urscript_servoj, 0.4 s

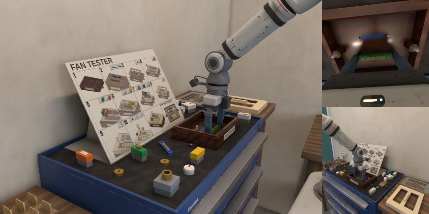R joints -1 10 123 0 47 -5, 464 7 28, 0 0 -100, 9 -100 0, 92. Torso joints 476. Camera 48 828 389, 59 -75 -30, -78 -62 1
servoj([-0.0161, 0.1709, 2.1443, 0.0048, 0.8229, -0.0787])
rq_move(43)
set_torso([0.476])

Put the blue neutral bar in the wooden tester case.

servoj([-0.0287, 0.1326, 2.1060, 0.0042, 0.9000, -0.0481])
